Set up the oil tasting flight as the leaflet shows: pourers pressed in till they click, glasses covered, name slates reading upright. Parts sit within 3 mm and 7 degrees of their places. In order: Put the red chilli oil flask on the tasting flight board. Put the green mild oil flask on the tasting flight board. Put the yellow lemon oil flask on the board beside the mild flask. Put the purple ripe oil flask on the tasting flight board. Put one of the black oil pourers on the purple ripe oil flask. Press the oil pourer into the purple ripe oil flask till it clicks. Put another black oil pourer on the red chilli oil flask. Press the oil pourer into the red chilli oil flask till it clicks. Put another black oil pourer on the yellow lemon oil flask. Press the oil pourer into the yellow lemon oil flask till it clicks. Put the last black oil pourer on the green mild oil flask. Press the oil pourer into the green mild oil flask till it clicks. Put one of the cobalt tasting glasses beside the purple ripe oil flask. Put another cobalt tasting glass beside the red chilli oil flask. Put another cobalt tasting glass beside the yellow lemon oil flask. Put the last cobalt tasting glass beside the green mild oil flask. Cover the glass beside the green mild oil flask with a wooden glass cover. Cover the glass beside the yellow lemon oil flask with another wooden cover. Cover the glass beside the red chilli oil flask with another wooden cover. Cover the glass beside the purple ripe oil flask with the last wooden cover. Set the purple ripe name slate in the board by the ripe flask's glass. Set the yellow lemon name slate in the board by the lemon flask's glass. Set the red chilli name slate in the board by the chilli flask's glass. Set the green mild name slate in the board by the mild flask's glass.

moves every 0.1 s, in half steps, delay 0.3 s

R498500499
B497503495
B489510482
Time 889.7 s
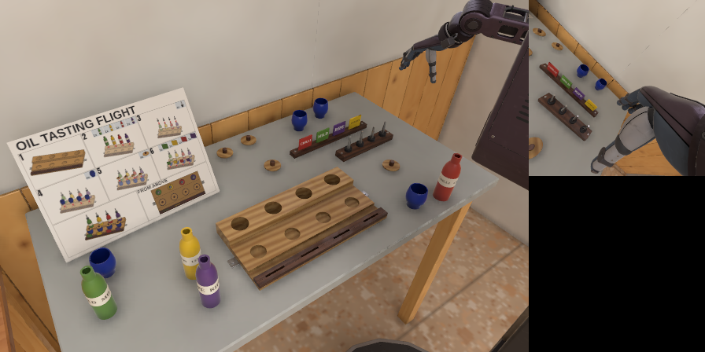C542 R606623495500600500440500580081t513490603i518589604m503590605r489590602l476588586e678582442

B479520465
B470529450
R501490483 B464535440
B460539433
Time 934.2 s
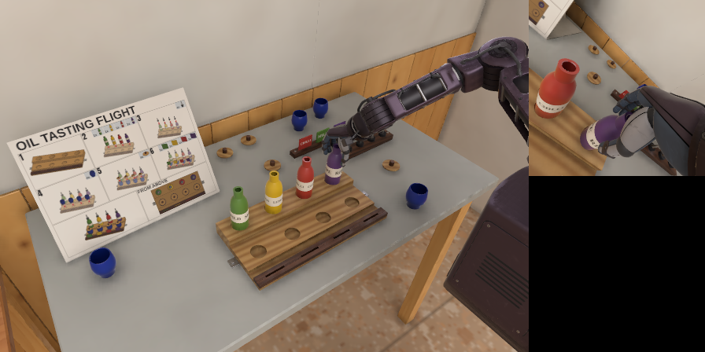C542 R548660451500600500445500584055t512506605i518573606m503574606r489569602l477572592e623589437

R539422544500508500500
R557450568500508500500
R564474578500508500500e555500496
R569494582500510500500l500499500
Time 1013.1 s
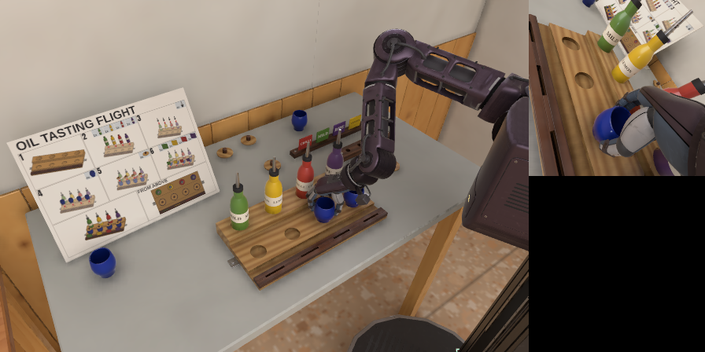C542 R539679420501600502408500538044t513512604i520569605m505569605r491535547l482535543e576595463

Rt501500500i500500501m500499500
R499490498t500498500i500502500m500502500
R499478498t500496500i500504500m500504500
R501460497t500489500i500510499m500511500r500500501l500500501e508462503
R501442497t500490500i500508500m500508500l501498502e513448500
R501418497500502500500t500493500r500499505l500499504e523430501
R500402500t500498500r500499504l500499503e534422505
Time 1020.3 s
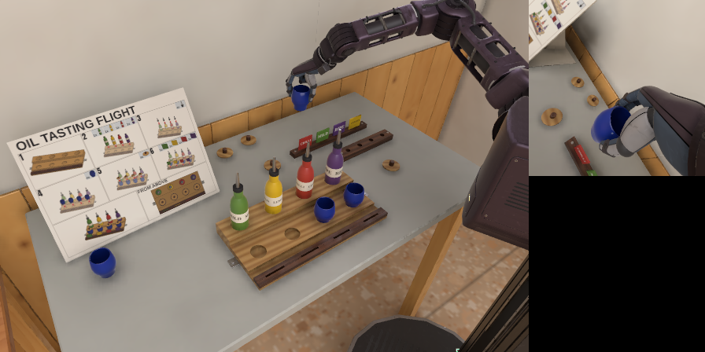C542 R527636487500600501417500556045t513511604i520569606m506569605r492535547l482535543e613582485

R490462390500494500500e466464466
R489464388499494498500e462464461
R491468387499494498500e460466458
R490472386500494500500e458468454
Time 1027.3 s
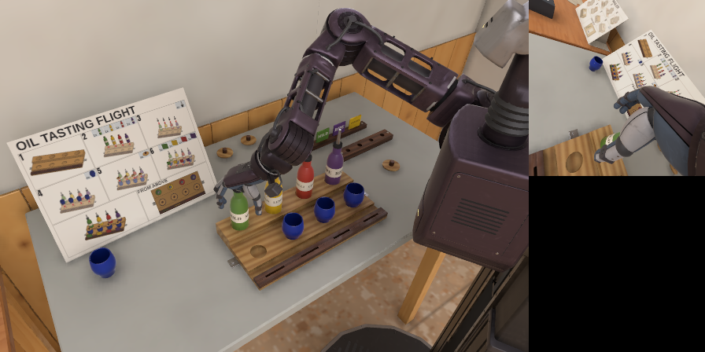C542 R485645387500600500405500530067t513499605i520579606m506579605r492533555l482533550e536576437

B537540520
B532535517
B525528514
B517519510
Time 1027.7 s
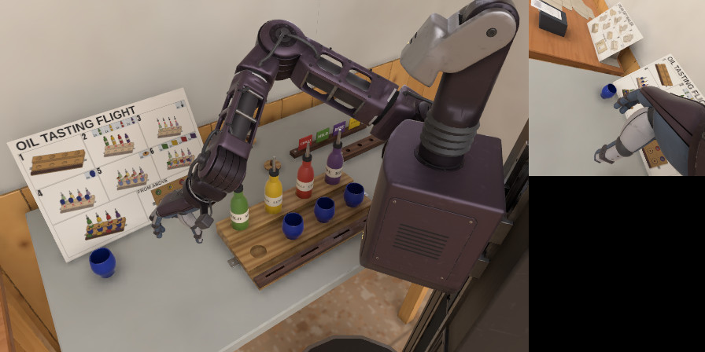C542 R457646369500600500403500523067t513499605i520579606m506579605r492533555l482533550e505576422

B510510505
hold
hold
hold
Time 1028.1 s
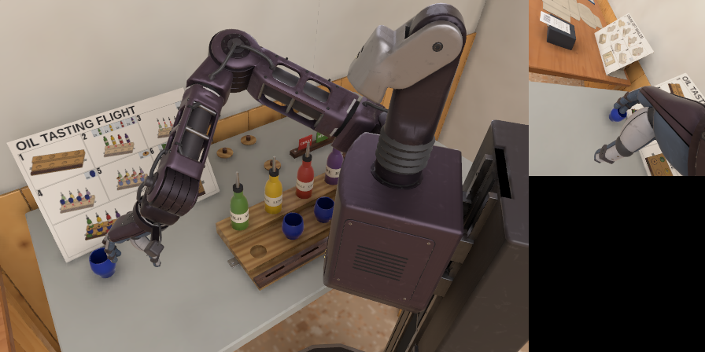C542 R441646356500600500402500519067t513499605i520579606m506579605r492533555l482533550e487576412

hold
hold
hold
hold
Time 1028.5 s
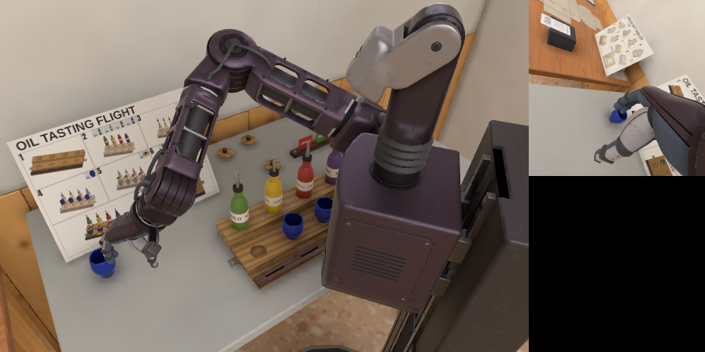C542 R441645356500600500402500519067t513499605i520579606m506579605r492533555l482533550e486576411

hold
R476502519500508500500
R451506539500516500500
R434520552500524500500
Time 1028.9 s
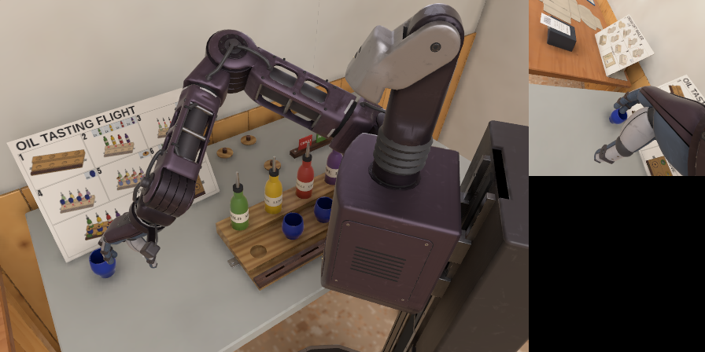C542 R441645356500600500402500519067t513499605i520579606m506579605r492533555l482533550e486576411

R429532556500528500500
R428542554500532500500
R432546553501534502500
R436552552501534502500
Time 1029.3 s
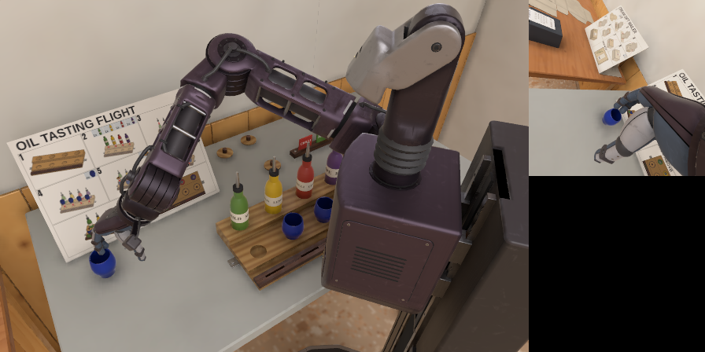C542 R432647363500600500404500529067t513499605i520579606m506579605r492533555l482533550e485579413

R439556549501532502500
R449558540502528501500e487550468
R460556528502520501500e489548470
R477548515501514502500e494550485
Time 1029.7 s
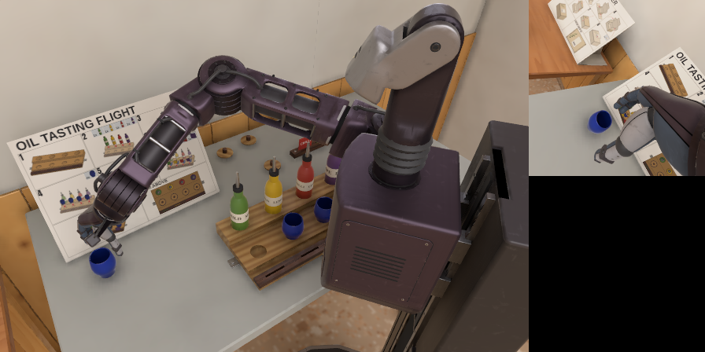C542 R418656375500600500413501550067t513499605i520579606m506579605r492533555l482533550e482589411

R492538507501508502500e497542497
R498524501e500528500
hold
R501500498
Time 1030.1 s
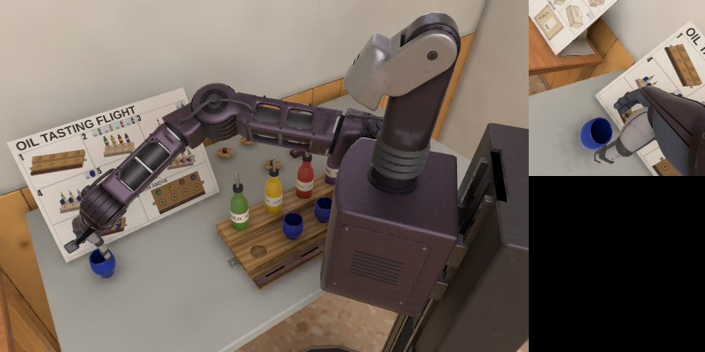C542 R410668381501600500422500562067t513499605i520579606m506579605r492533555l482533550e479600406

hold
hold
R501522498e498522501
R503544497
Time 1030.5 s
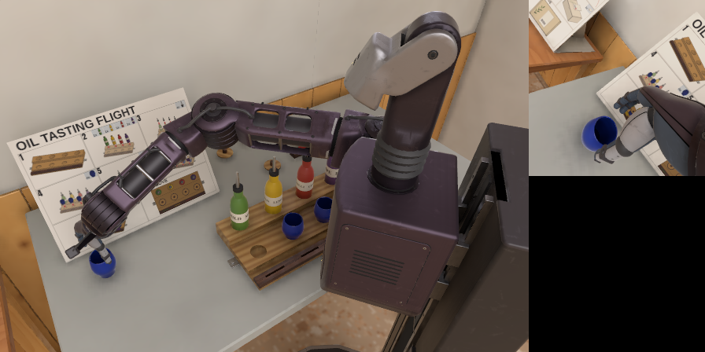C542 R409671382500600500423500564067t513499605i520579606m506579605r492533555l482533550e479604406

R503552497e502548499
R502540499e502546501
R502524499e502526499
Re499510498
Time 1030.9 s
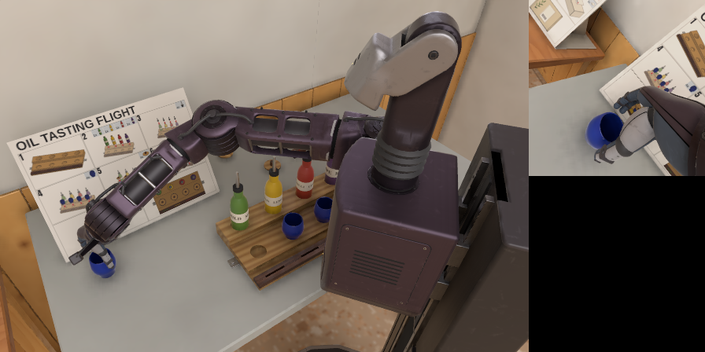C542 R409677382500600500423500564067t513499605i520579606m506579605r492533555l482533550e479608406

hold
hold
hold
Rt500510499i500490499m500488500
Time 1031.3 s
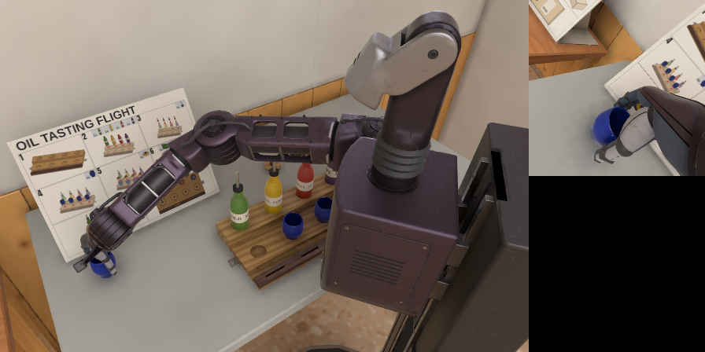C542 R409681382500600500423500564067t513499605i520579606m506579605r492533555l482533550e479613405

hold
Rt500509499i500490499m500493500
Rt500504500i500496500m500497500
Rt500502500i500499500
Rt500507500i500498500m500496499r500501499l501500499
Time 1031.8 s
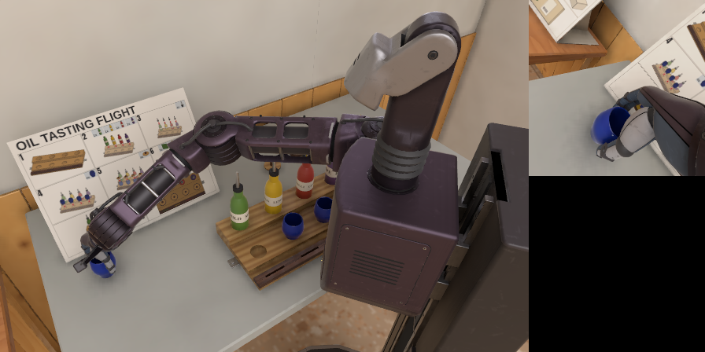C542 R409681382500600500423500564051t513507605i520571605m506570605r492533555l482533550e479614406

Rt501513499i499495500m499494499r500500497l501500498
Rt501514499i499494500
R503488495t501514499i499492500m500492499l500500498
R502468491500498500500t500514498r500500498l500500498
R503446474500494500500r500500498l500500498
R504432451500492500500t500513498r500500498l500500498e497474490
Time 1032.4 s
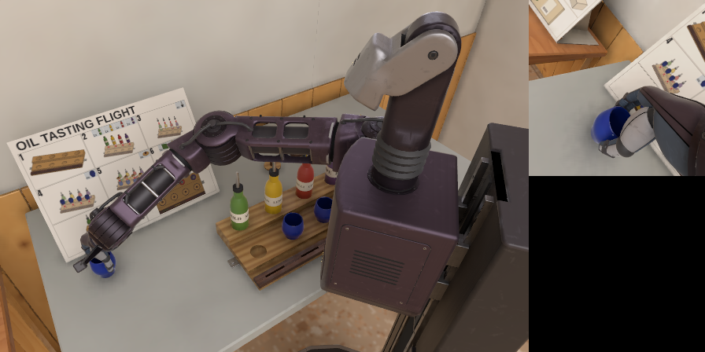C542 R409681382500600500423500564044t513510604i520568605m505568605r492534553l483533548e479614406

R509430429500488500500t500512499i500494499m500493499r500500498l500500498
R508432414500486500500t501510499i500495499m500494499r500500498
R509438408500484500500t501509499i500496499m500495499r499500498l500501498e492488457
R508442406500484500500t501508499r499501498
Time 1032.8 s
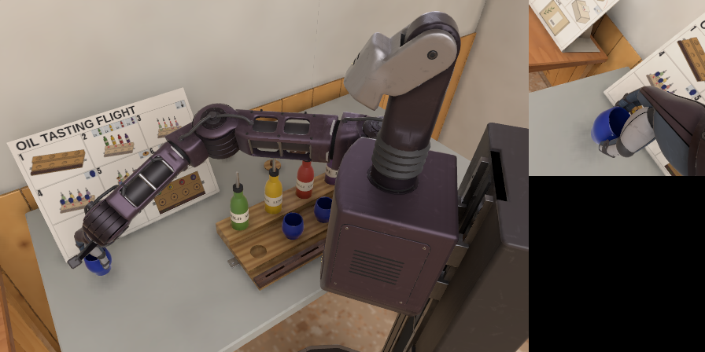C542 R410672377500600500421500561044t512510604i520567606m506567605r492533551l482533546e479609405

R509448408500486500500
R507452410500488500500t500510499i499496500l500501499e498468434
R507466429500492500500t500511499r500501499
R504482463t500512499i499495500m500495499
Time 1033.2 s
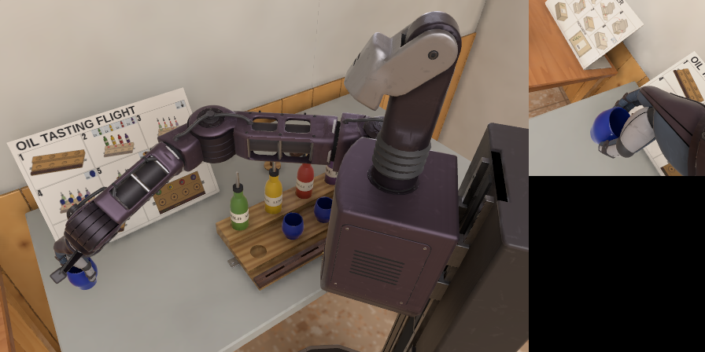C542 R411659359500600500415500552045t513510604i520567605m506567605r492533549l482534544e477606397

Rr500501499
Rt501511499r500501500
hold
hold
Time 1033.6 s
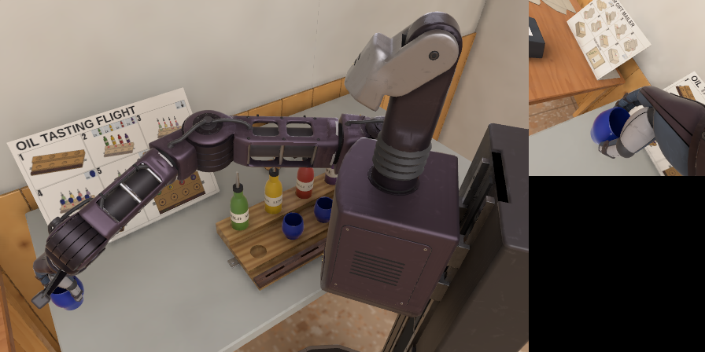C542 R412652345500600500412500547044t513510604i520567605m506567605r491535547l482535543e477601387

Rt500510499i500496499
Rt500509499 B499497499
B495489494
Rt501510499i499496500 B490476487
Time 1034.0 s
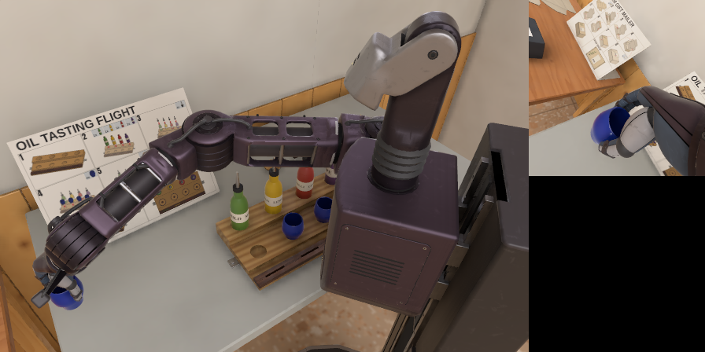C542 R412652346500600500412500547044t513510604i520567605m506567605r492535547l482535543e477601387

B485464481
Rt501511499i499495500 B480454476
Rt500511499 B476447472
Rr500501499 B475443470
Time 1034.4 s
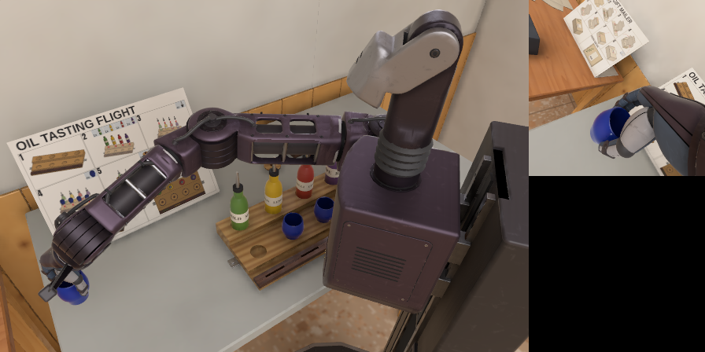C542 R415653351500600501413500549045t513510604i520567605m506567605r492535547l482535543e481601392

Rt500510499 B474441469
B475443470
Ri500496499 B477447472
Rt500509499 B480455476
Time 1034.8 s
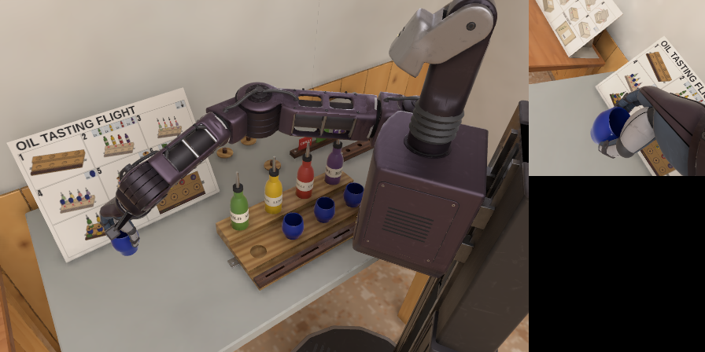C542 R433652380500600500417500555044t513510604i520567605m506567605r492536547l482535543e501601414

B484464481
B490476487
Rt501511499 B496489494
hold
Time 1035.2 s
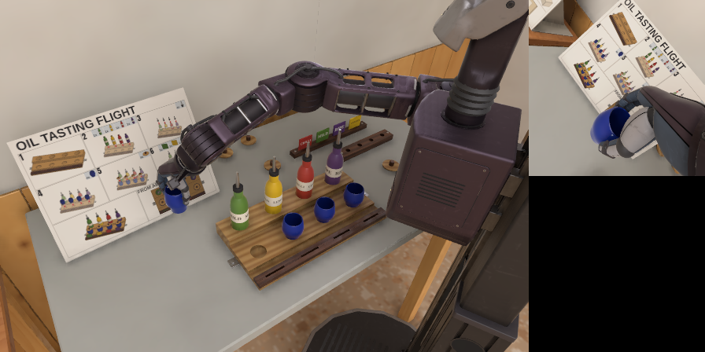C542 R454652408500600500422500562044t513510604i520567605m506567605r492536547l482535543e524601436

hold
hold
hold
hold
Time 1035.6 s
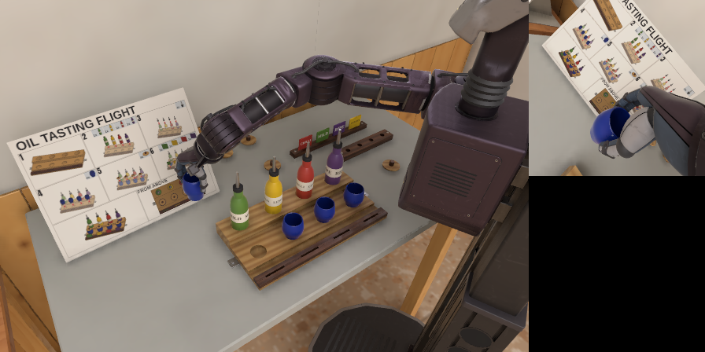C542 R460652415500600500423500564044t513510604i520567605m506567605r492536547l482535543e531601442

hold
hold
R512500462500492500500
R526502425500484500500e495494473
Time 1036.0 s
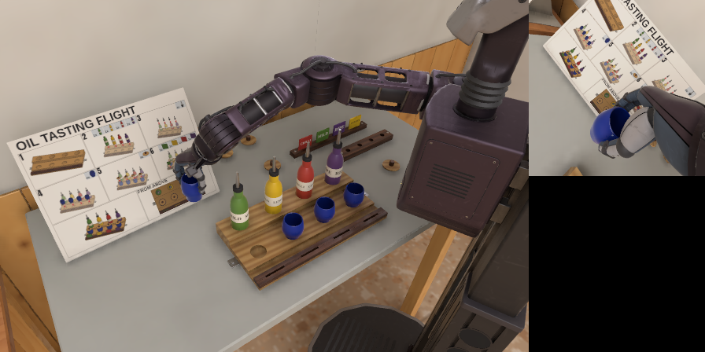C542 R459652415500600500423500564044t513510604i520567605m506567605r492536547l482535543e531601442

R543504405500478500500e498484474
R555504408500474500500
R575504422500470500500
R589506442500468500500e506482524
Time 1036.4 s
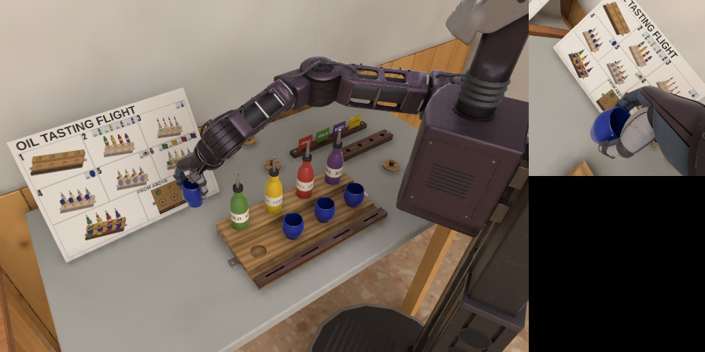C542 R461653408500600500420500560044t513510604i520567605m506567605r492536547l482535543e531601440

R601510469500466500500e510482545
R606516492499466498500e513486554
R599534507499468498500e514504561
R583552515499470498500e513530559
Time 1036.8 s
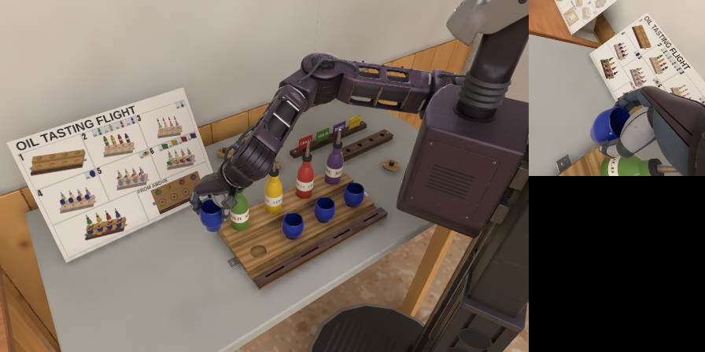C542 R475654392499600500410499543044t513510604i520567605m506567605r492536547l482535543e531598440

R552572513501474497500e509568547
R523580506501478497500
R507572501501486497500e508586520
R502550499499492498500e511576517
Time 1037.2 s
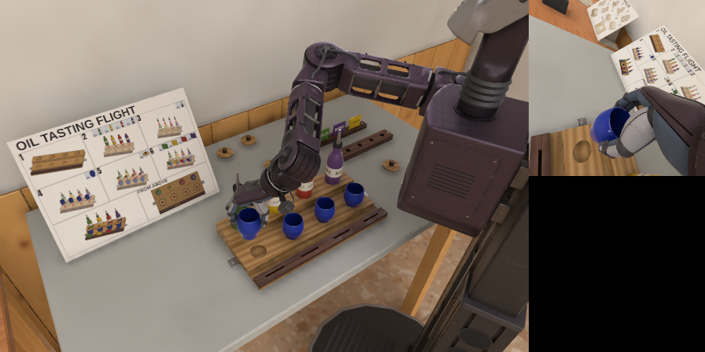C542 R494660392499600500402499521044t513510604i520567605m506567605r492536547l482535543e534598451

R502528499500496500500e508552507
Re503516501
hold
hold
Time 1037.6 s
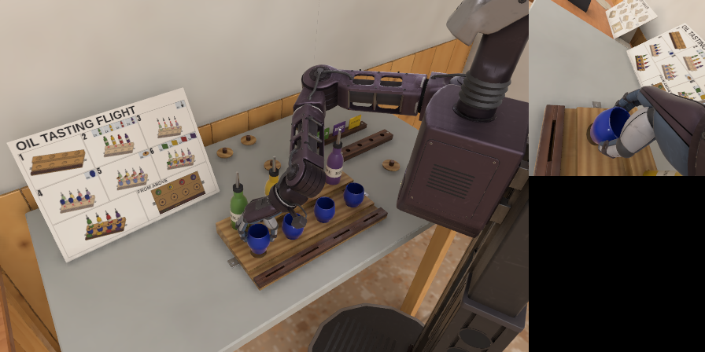C542 R497674393501600500400501510044t513510604i520567605m506567605r492536547l482535543e535615456

R500502500
R500506500501500502500e502512499
R500510500e503516501
R499512498e503518501
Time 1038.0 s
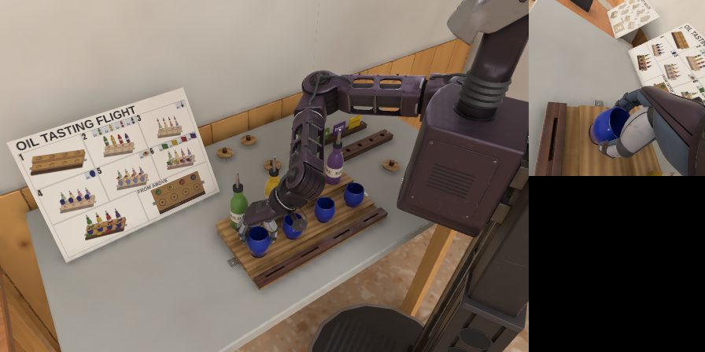C542 R497676393500600500400500509044t513510604i520567605m506567605r492536547l482535543e536617456

R500514500e504520498
R500512500
R502508499
hold
